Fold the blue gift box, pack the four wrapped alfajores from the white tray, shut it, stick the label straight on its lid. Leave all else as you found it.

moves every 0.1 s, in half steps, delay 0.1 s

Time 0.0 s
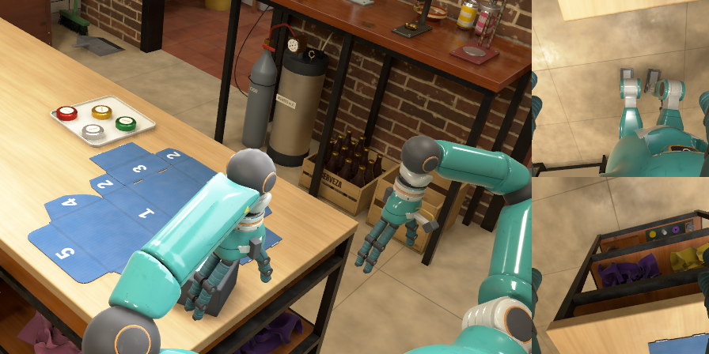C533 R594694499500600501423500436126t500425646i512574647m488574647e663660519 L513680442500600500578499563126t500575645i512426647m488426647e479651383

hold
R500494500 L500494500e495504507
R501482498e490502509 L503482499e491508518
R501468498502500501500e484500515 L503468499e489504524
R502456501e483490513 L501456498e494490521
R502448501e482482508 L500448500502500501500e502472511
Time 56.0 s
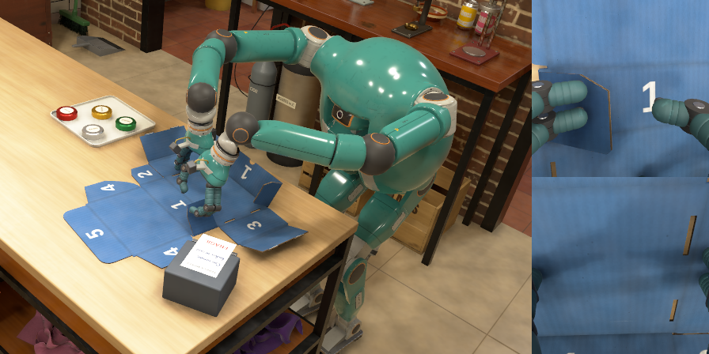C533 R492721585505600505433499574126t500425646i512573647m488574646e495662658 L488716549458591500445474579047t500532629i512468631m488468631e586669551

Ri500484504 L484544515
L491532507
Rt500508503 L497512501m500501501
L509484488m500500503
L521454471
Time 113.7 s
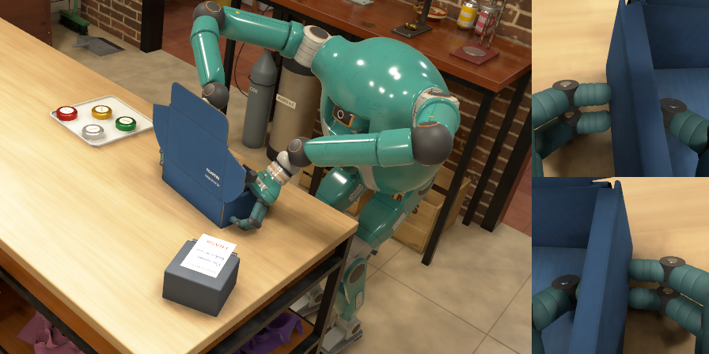C533 R476723588464571439422513561011t500484629i512513631m488512629e483655692 L514723547437571468444487582010t500514627i512486629m488486628e612652538

R487528489488496509500 L489530490493506512500m500503502
R487530489488498509500i500497499 L489530490493504514500i500504499
R488530491
L491532490
Ri500496499 Li500505498
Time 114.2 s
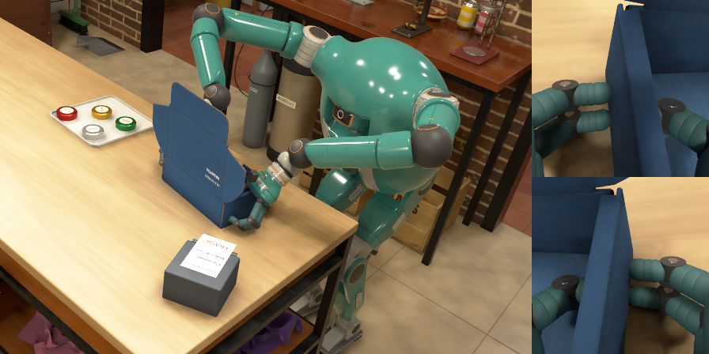C533 R475722587462568437422513561012t500484629i512513631m488512631e483656692 L514723547435569467444487582010t500513627i512486630m488486630e612653538

Rm500499502
R493528495 L494524494t500510501i500496499m500494501
R496524499 L499510497t500514503i500492500m500491502
R498520499i500496498m500499501 L501502498t500511502i500490500m500489502
L501502498t500504501i500493501m500490501
R498520499 L501498498504508506500m500496500
Ri500495498 L501488498517516506500i500499501m500500499
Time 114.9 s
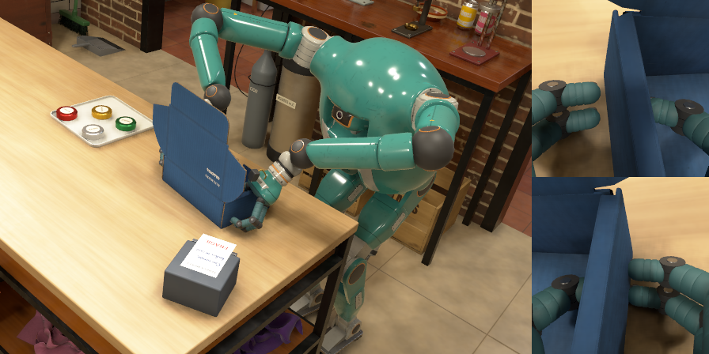C533 R475722587462568437422513561012t500484629i512513631m488512632e483656693 L514722547433567468446487583033t500526630i512477630m488475631e614653537

Rm500498500 L503472497525520507500
L506460502530520505500e545460499
Rm500499500 L509446510527510495500
Ri500497498m500499499 L519434518519496483500
L523436519517488476500
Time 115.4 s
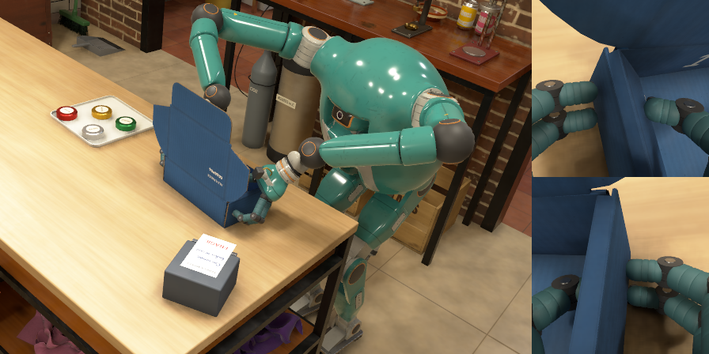C533 R476722587462568437422513561010t500484629i512511631m488512632e483657693 L516712549431572492456468584033t500526630i512476631m488476631e623642538

Rm500499499 L521444512521482478500
R497520501496498505500i500498498m500500499 L514454503526480482500
L510460497531480486500
Rm500500499 L506464494532480488500
R497520501m500500499 L506464494529478489500
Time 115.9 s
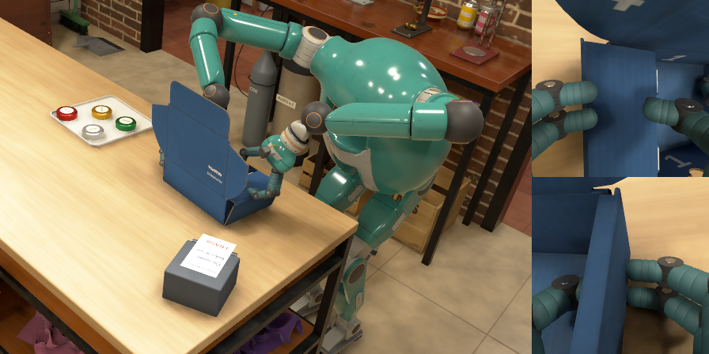C533 R476722587463568436421514560010t500484629i512511630m488511631e483657694 L521698551445583500438459566032t500525630i512476631m488476631e625636540

L506464494529478491500
Ri500498499 L507466492531480492500
L507466492531480490500e503492503
L507466492529480489500
L505464493529480489500
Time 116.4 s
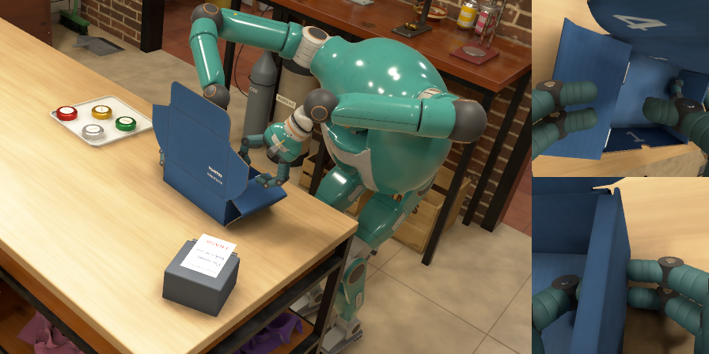C533 R476722587463568436421513560011t500484629i512512630m488512630e483657693 L524688550451586514423450540032t500525630i512476631m488476631e626634540

L505466491529478489500
Ri500499499 L505466491529478489500
L505466493531480492500
L505468493531480492500
Ri500499500m500500501 L503466492529480489500
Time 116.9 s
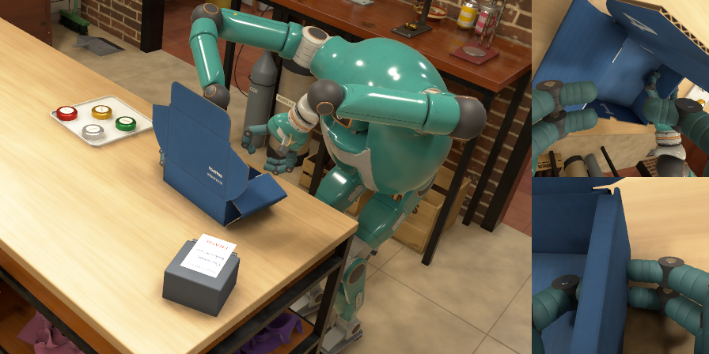C533 R476722587463568436421513560011t500484629i512512630m488512630e483657693 L526678549454584529414450510032t500525630i512476631m488476631e625635540

L498466493529480489500
L496468494529478491500
L494468494529478491500
L492468493531480492500
L488470493531480490500
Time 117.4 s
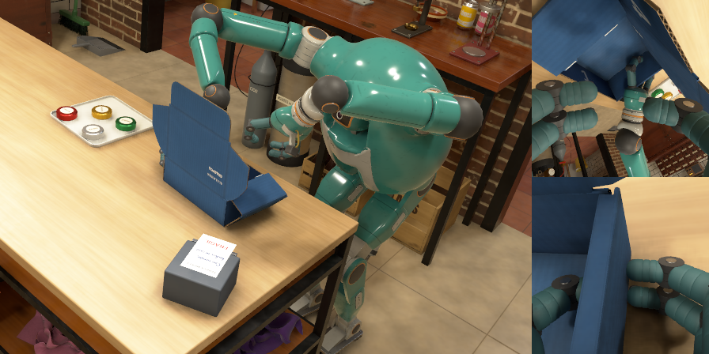C533 R476722587463568436421513560011t500484629i512512630m488512631e483657693 L526669547454579541411458483032t500525630i512476631m488476631e623634541

Rm500500499 L483470494529480489500
Ri500499500 L481470495529480489500
L477472494531478492500
L472472494531478492500
L470472495529480491500
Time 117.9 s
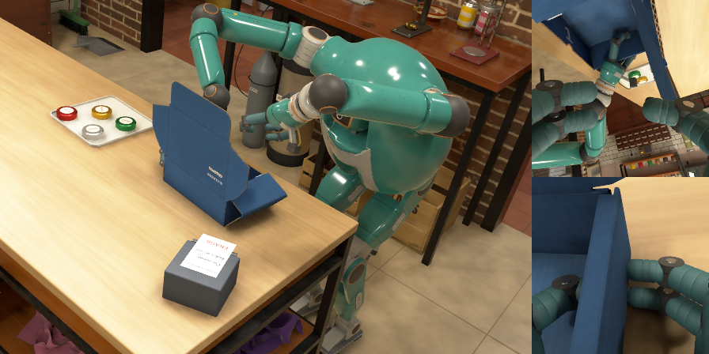C533 R476722587463568436421513560011t500484629i512512630m488512630e483657693 L521659546451568554415476453032t500525630i512476631m488476631e615636543

L468472495529480491500
L468472495529478489500
L462480488527480491500
L455492477524484494500
L455502473518488496500
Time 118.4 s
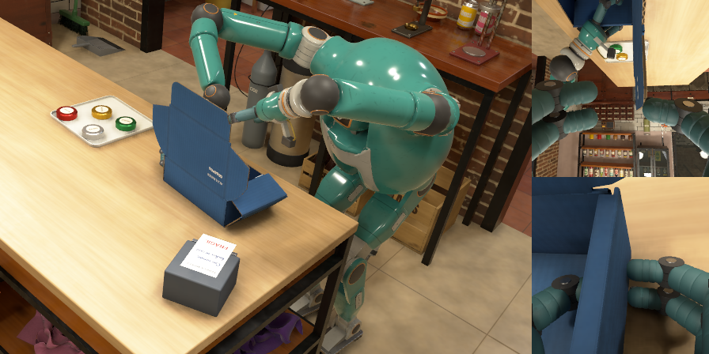C533 R476722587463568436421513560011t500484629i512512630m488512630e483657693 L514652545447558561423496436032t500525630i512476631m488476631e606637545

L470504483
hold
hold
hold
hold
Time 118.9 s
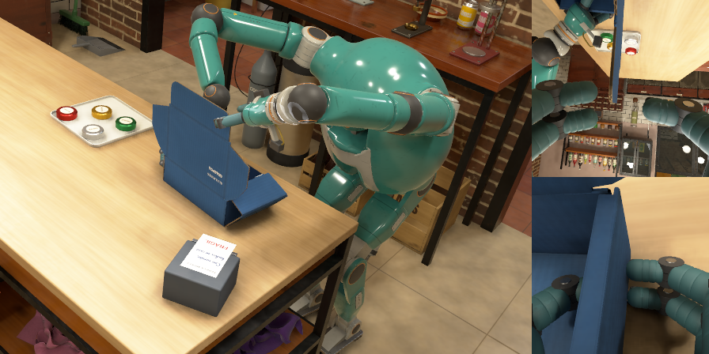C533 R476722587463568436421513560011t500484629i512512630m488512630e483657693 L508652541444554563426503432032t500525630i512476631m488476631e595641550

hold
hold
L496502499
hold
hold
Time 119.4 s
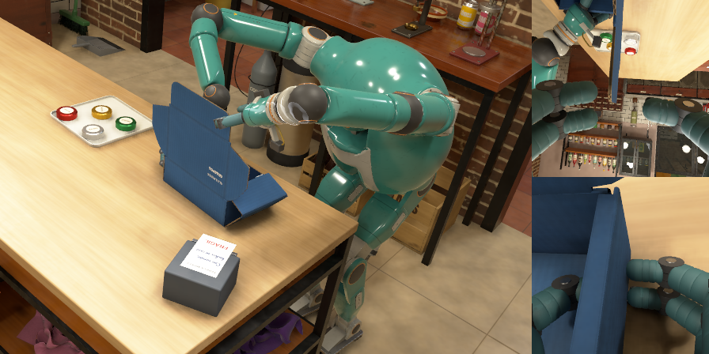C533 R476722587463568436421513560011t500484629i512512630m488512630e483657693 L508652541444554563426503432032t500525630i512476631m488476631e595641550

hold
L490514516500498500500t500495500i500505500m500505500
L481526534500496500500e539488480
L481532540500494500500i500505500m500505500
Ri500500501 L482530538500494500500t500497500i500505500m500505500
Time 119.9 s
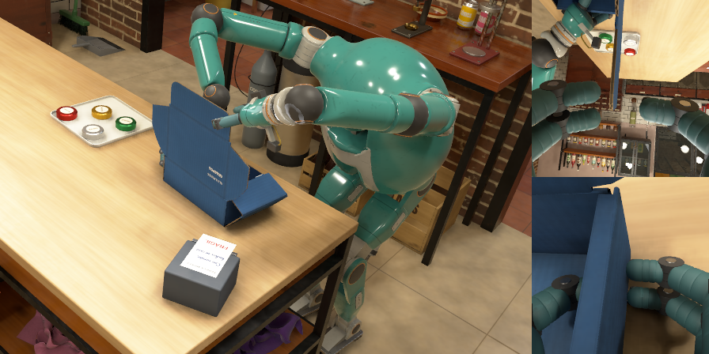C533 R476722587463568436421513560011t500484629i512512630m488512630e483657693 L505656546443554562428503431024t500521630i512480631m488480631e601639547

Ri500500501 L487518523i500505500m500505500
Ri500499500 Lt500497500i500505500m500505500
Ri500500499 L498502499t500497500i500505500m500505500
Lt500496500i500505500m500505500
Lt500496500i500505500m500505500
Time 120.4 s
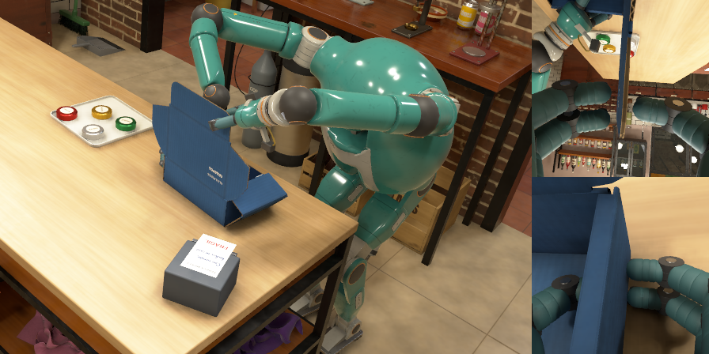C533 R476722587463568436421514560011t500484629i512512631m488512630e483657693 L503659550442554561429503429013t500517630i512487631m488487631e603639546

Lt500496500i500505500m500505500
Lt500496500i500505500m500505500
L498502499499500502500t500496500i500505500m500505500
L503502503491500512500t500495500i500504500m500504500
L506502506483500524500t500500499i500501500m500501500
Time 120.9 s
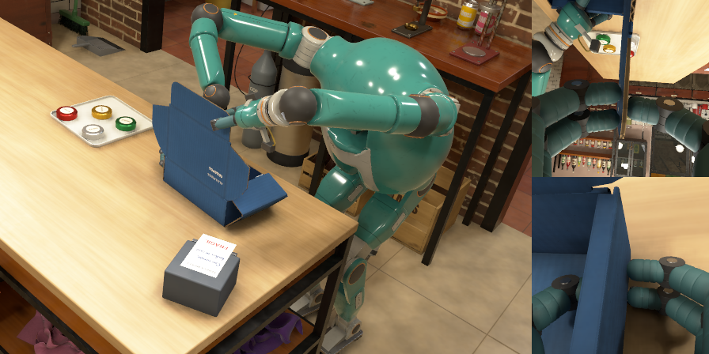C533 R476722587463568436421514560011t500484629i512512630m488512630e483657693 L503659550441554560429501429001t500511630i512494631m488493631e606639545

L509502510479502529500t500495496i500504497m500504497
L509504510478502530500t500489491i500509493m500508494
L507504509478502530500t500485489i500512492m500511493
L507504509478502530500
L507506509478502530500t500485490i500513492m500510494
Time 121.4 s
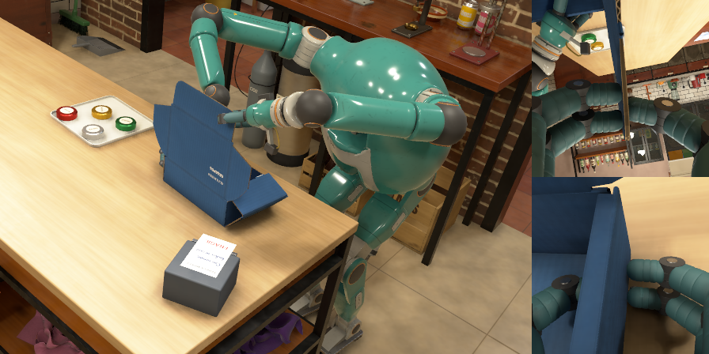C533 R476722587463568436421513560011t500484629i512512630m488512630e483657693 L506659552428547551432469433000t500511629i512494630m488496630e620640539

L508506507478502532500
L506508506476502532500
Ri500499500 L506510506476504530500
Rm500499500 L505510508478504530500
L504512506478504530500
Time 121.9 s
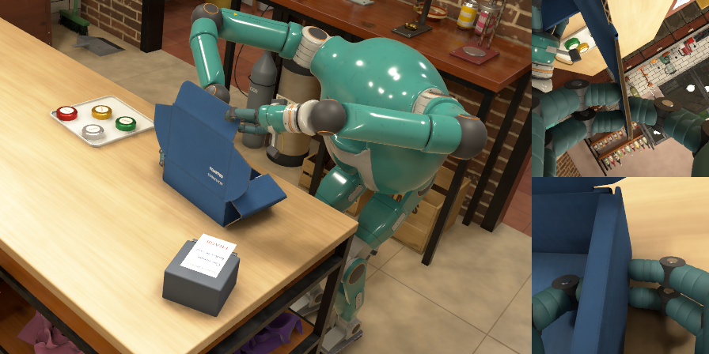C533 R476722587463568436421513560012t500484629i512513630m488512630e483657693 L508661555418536544444439445000t500511630i512493630m488497630e630645536

L504512506478504530500
L502512507479506529500
L502514507479506529500
Ri500498500 L502514505477506528500e512538491
L503516503477506528500e513540492
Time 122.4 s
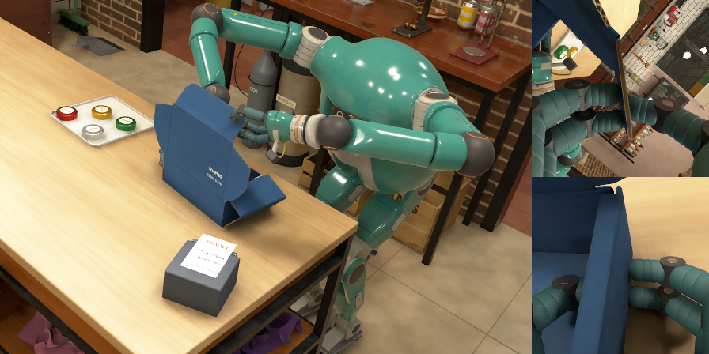C533 R476722587463568437421513560012t500484629i512513631m488512630e483657693 L510663556412524541459418459000t500511630i512493629m488497630e634652534

L501516504479506529500
Rm500498500 L501516504477502528500
L501516504475502527500
Ri500497499 L501516504476502525500
Rm500498500 L499518504476502525500
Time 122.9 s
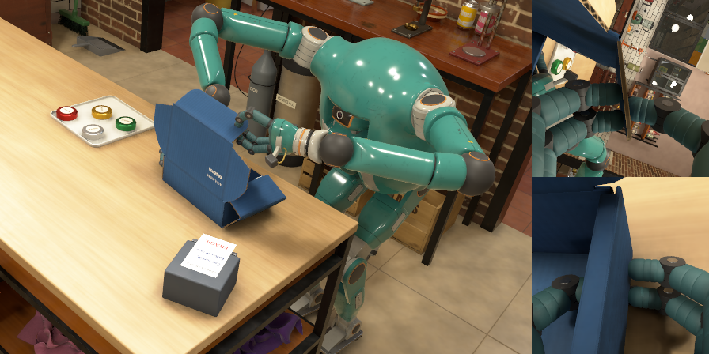C533 R476722587462568437422513561012t500484629i512513631m488512631e483657693 L511666557409510540482403483000t500511630i512493629m488497630e638666532

L497518501476500525500
L497518501478500526500t500484488i500513494
L497518501479502524500
Rm500498500 L496518499479502524500
L496518499479500524500
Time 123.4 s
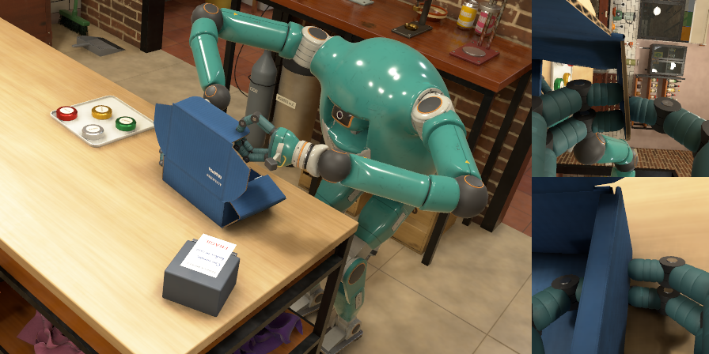C533 R476722587462568437422513561011t500484629i512513631m488512631e483657693 L511670558408499539502400502000t500511630i512494630m488497630e638678532

L496518499476500525500
Ri500497498 L494516498476502525500
L493516495479502524500
L493518495479500524500
Rm500497499 L493516495477500523500
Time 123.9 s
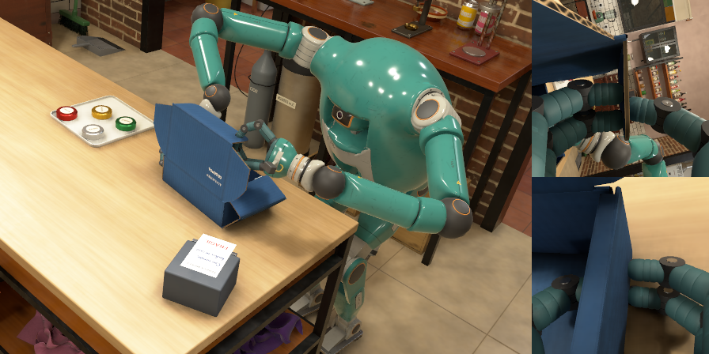C533 R476722587462568437422513561011t500484629i512513631m488512631e483656693 L511673557410488541523406523000t500511630i512495630m488496630e636696535

Ri500496498 L493516495477500523500
L491516495477500523500e479548522
L491516495477500523500
L491514495479502522500i500510494
L493512495486502514500
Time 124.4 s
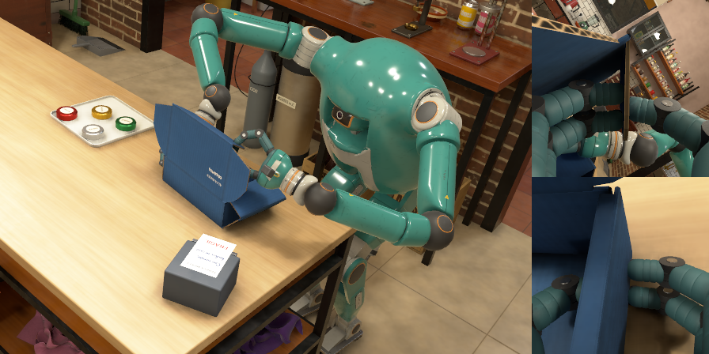C533 R476722587462568437422513561011t500484629i512513630m488512631e483657693 L510677556414477545544422544000t500511630i512496630m488496630e630712542

L494508498
hold
hold
L499498502510502489500t500492494i500505497m500505496
L502492505521502476500t500499500i500501500m500501500
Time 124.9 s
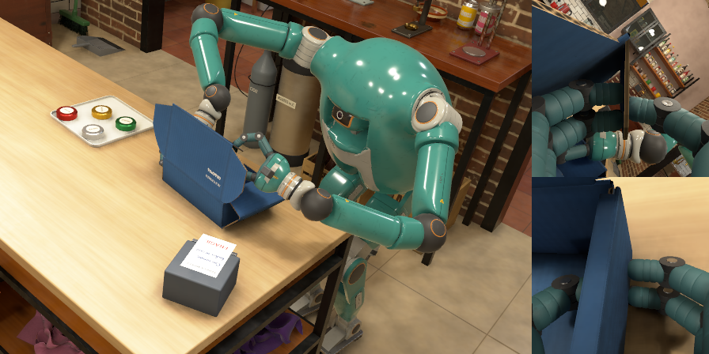C533 R475722587462568437422513561011t500484629i512513630m488512631e483657693 L510677556414475545546424546000t500511630i512496630m488496630e631711542

L504490506527504472500t500502500i500498500m500499500
Ri500496498 L504488506529502472500t500503500i500497500m500497500
L502488507527502472500t500503499i500496500m500496500
L502486505527502472500t500507500i500490500m500489500
L502486505527500472500t500514499i500484500m500483500
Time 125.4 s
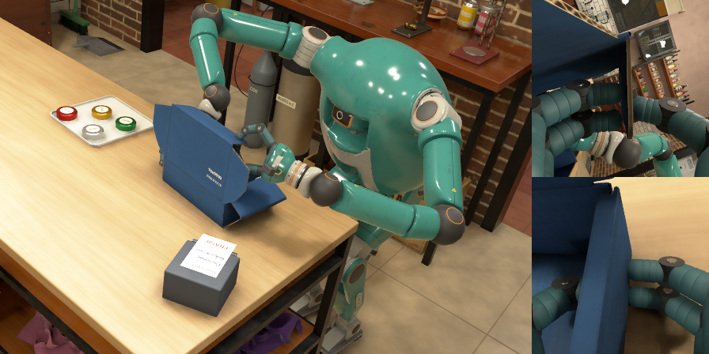C533 R476722587462568437422513561011t500484629i512512630m488512631e483657693 L511674557410486541527407527005t500515630i512493630m488494630e636699536

L502486505527500472500t500514499
Rm500497499 L501486504527500472500t500511499m500491501
L499486502527500472500
L500484500527502472500t500502500
L499484497527500472500t500496500
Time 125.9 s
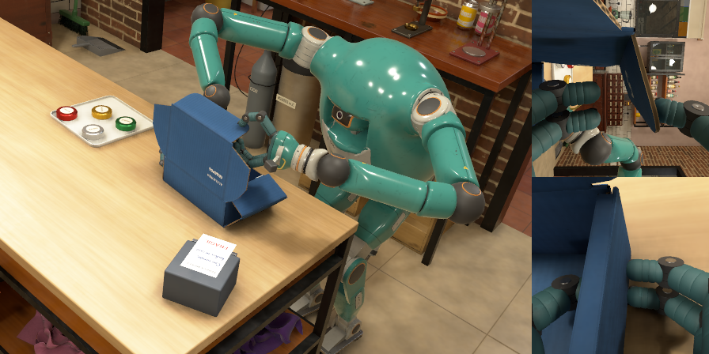C533 R476722587463568437421513560010t500484629i512512630m488511630e483657693 L512671559408499539501400501037t500532629i512478630m488477631e639679532

L497486497527500472500t500494500
Ri500497499m500498499 L496486499527500472500
L496486499527500472500
L497486497527500472500t500498500
Ri500498499 L495486496525500471500t500497500
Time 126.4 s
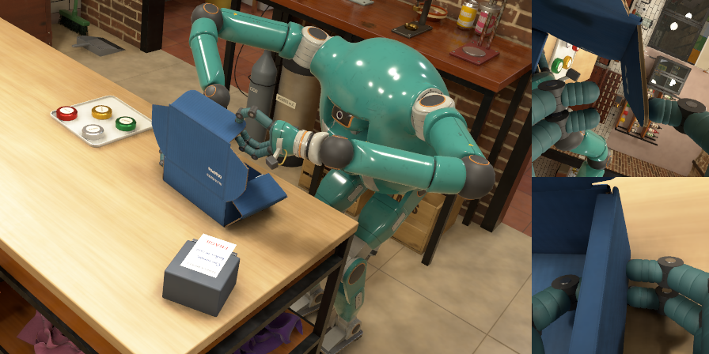C533 R476722587463568437421513560010t500484629i512511630m488511630e483657693 L512667558410512541476406476033t500527629i512477630m488477631e638663532

Rm500499499 L501486492523498472500
L536482477515498482500
L576480461e574478508
Rm500499499 L600478464501500498500
L598480476
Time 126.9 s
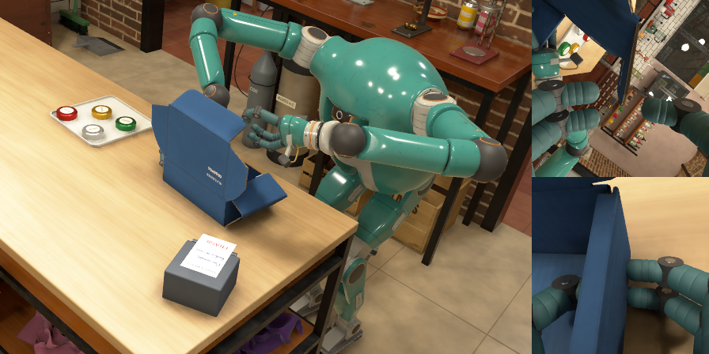C533 R476722587463568437421513560010t500484629i512512630m488511630e483656693 L522661553412522542460417460030t500524629i512477630m488477631e650652535

Ri500498499m500499499 L561490490
hold
L498502499
hold
L501500498498500499500t500505500i500495500m500495499
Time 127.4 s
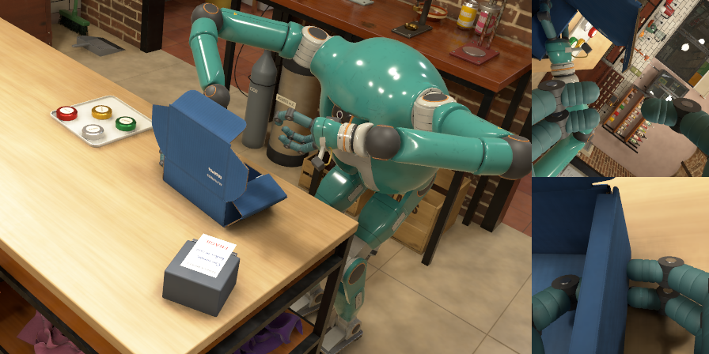C533 R476722587463568436421513560011t500484629i512512630m488512630e483656693 L533659551412522543460417460030t500524629i512477630m488477631e657651536

L519502490489504502500t500511503i500487506m500487505
L535504481476510506500t500514510i500482515m500482514
Ri500499499 L533508480469512508500t500515514
Rm500499500 L519512488467512509500
L509514493467514509500i500498502m500498502
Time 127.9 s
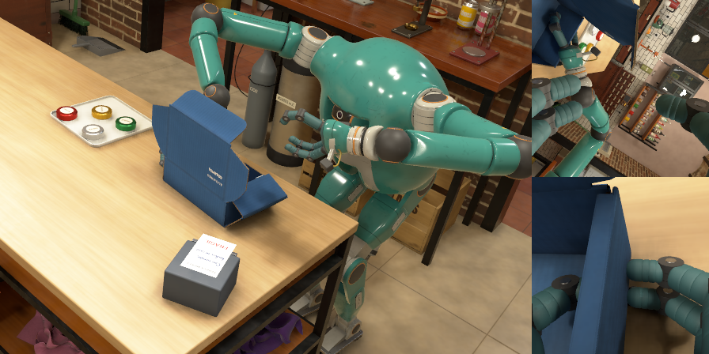C533 R476722587463568436421513560011t500484629i512512630m488512630e483657693 L540660548414526544462410479065t500541641i512458644m488458644e662651537

L506516496465514509500m500499501
L504518495466514507500
L502518494465512509500
L500520494465512509500
L498524493467514509500
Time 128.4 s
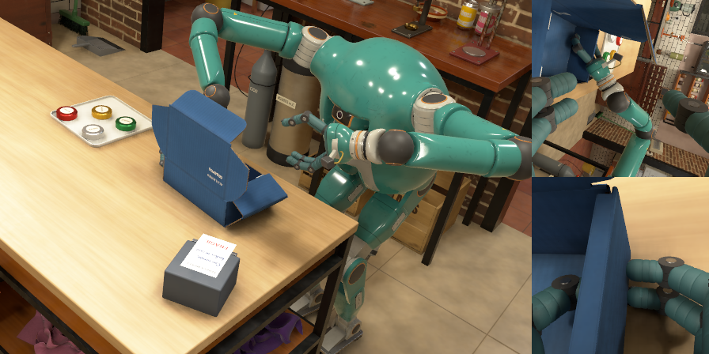C533 R476722587463568436421513560011t500484629i512512630m488512630e483656693 L542665547417534545469406513069t500544644i512458645m488457645e661652537

Ri500499500 L491532488468514507500
L484540486466512507500
L473552482465512509500e474512490
L462562476465514509500e458516487
L456570474465514509500
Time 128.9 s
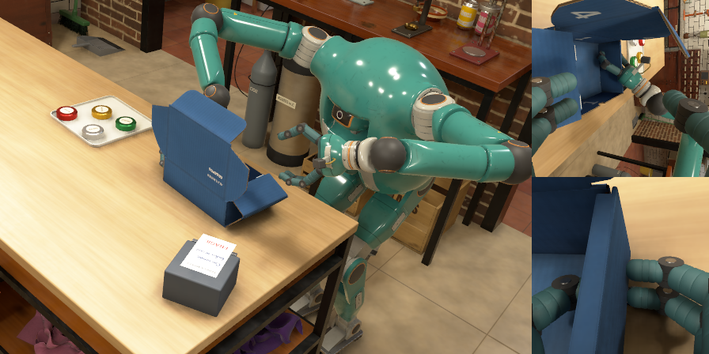C533 R476722587463568436421513560011t500484629i512512630m488511630e483656693 L539674543419541543479412543069t500543644i512458645m488457645e657654536

L456574474467512509500
L457582478469510508500
Rm500500501 L456588486474510508500
Ri500499500 L463590502483506505500
Ri500501500 L474586514
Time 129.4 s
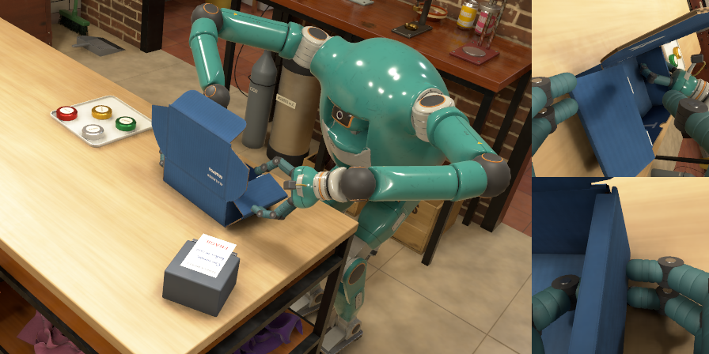C533 R476722587463568436421513560011t500484629i512512630m488512630e483657693 L527695537421546540492427568069t500543644i512458645m488457645e645663532

Ri500501500 L482568515e484524498
Ri500501500 L488548510
Rm500500499 L494524506
hold
L498502499498500499500t500501500
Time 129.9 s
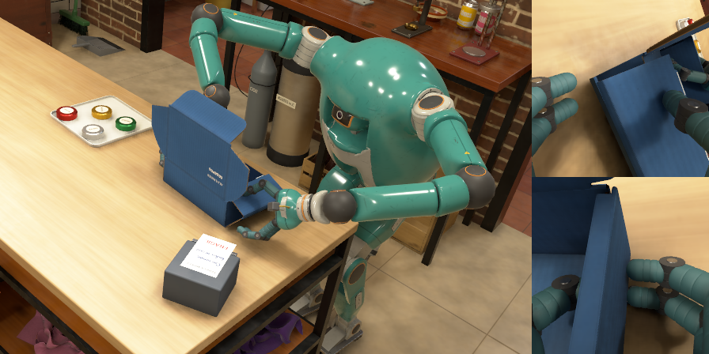C533 R476722587463568436421513560011t500484629i512513630m488512631e483657693 L523710540421547539493429570069t500544644i512458645m488457645e640670532

Ri500499500
hold
L497500503
L494492511
L489486517501498498500
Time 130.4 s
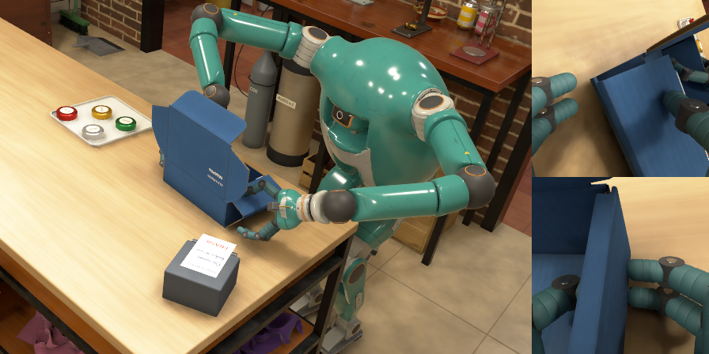C533 R476722587463568436421513560011t500484629i512512630m488512630e483657693 L523710540421547539493430571070t500544644i512458645m488457645e640669532

Rm500500501 L488482517
L484482514
L484486514
L484488514
L484490514
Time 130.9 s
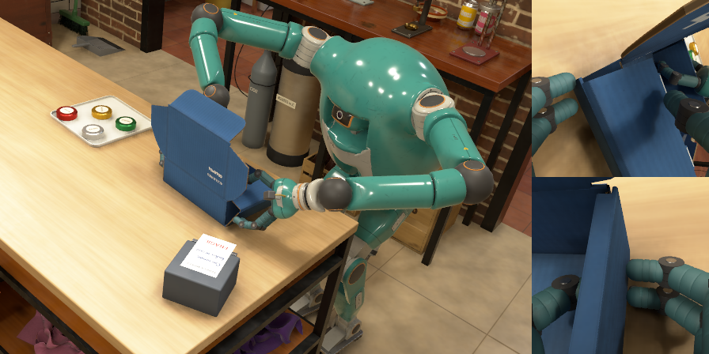C533 R476722587463568436421514560011t500484629i512512630m488512631e483657693 L520706544421548538491430571070t500544644i512457645m488457645e638667532

Rm500500499 L484490515
L483492517
L484494515
Rm500500501 L488498510
Rm500500501
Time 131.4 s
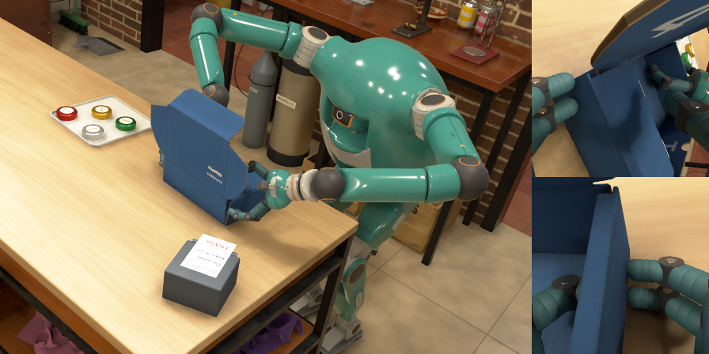C533 R476722587464568436421514559011t500484629i512512630m488512630e483657694 L516704548421548538491430571071t500544644i512456645m488456645e634665532

hold
hold
L498504499t500494494
L497506501498498499500t500489489
L496508501497496497500t500488487
L497508501t500492491
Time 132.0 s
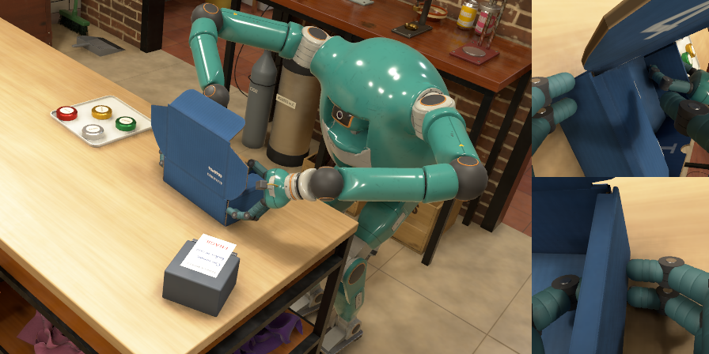C533 R476722587463568436421514560011t500484629i512512630m488512631e483657694 L515704549421549536490430571063t500536636i512456645m488456645e634664532

L497508503497498497500t500495495
L497510503497498497500
L495508502497498497500
L497510501
L497508501499498497500
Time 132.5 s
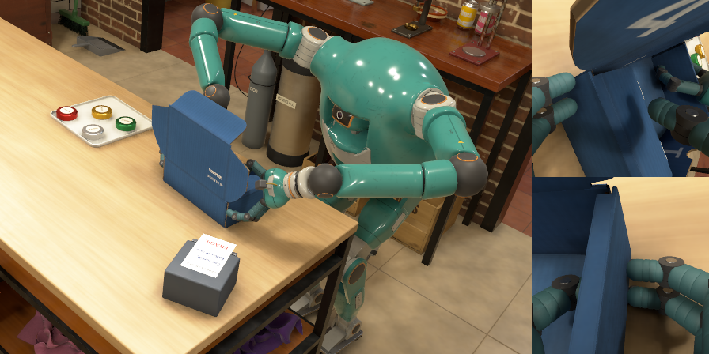C533 R476722587463568437421513560011t500484629i512512631m488512631e483657693 L515706549421552533486433573055t500529629i512457645m488456645e633663532

L497510503497498497500t500500502i500501500m500501500
L497508503497498497500t500504508i500505500m500505500
Rm500500499 L497508503497498497500t500506509
Lt500505506m500505500
hold
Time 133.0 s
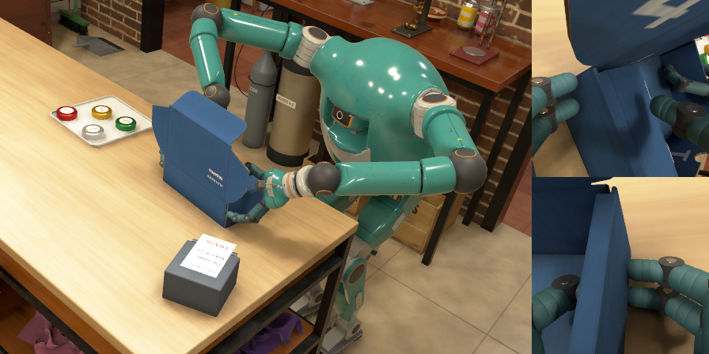C533 R476722587463568437421513560011t500484629i512512631m488512630e483657693 L515708549422555530483435574058t500534637i512459645m488459645e632660532

hold
hold
Rm500499500
L497504503499498497500
L496510505491492490500
L498516506483484481500
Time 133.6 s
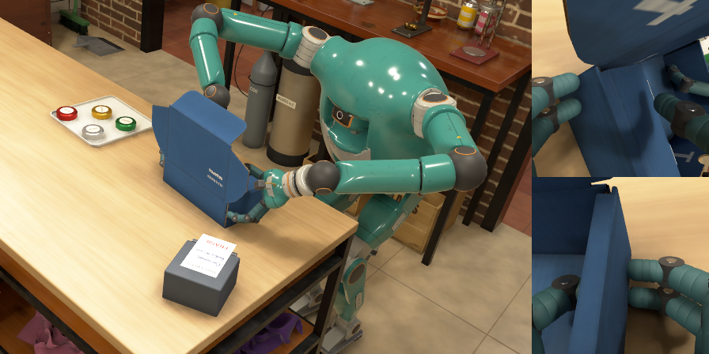C533 R476722587463568436421513560011t500484629i512512631m488512630e483657693 L515709549422557528481437575058t500535638i512460645m488460645e632660533

Ri500500499m500499500 L500520506478480477500e459408526
L502520505477480477500e450408533
L503520503477480477500e452428532
L503518499477480477500e457458525
Rm500499500 L503520499476480479500
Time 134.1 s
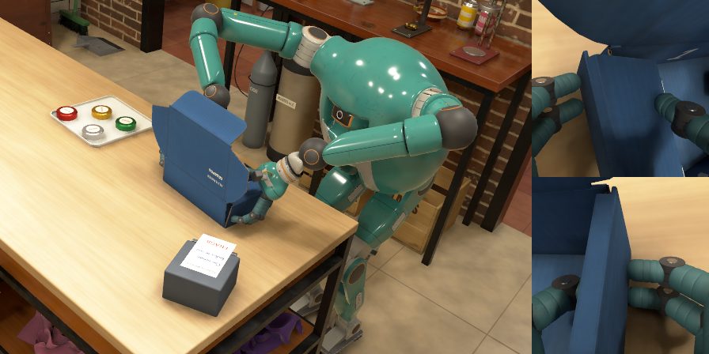C533 R476722587463568436421513560011t500484629i512512630m488512630e483657693 L516714550434575500455461580057t500536638i512461645m488462645e620638540

Ri500500501 L503524497474478478500t500499500
L503524497474478478500i500501499
L501514498473478482500
Ri500499500 L503510499475480480500t500498500
L503510499482482481500t500497499i500501500m500502499
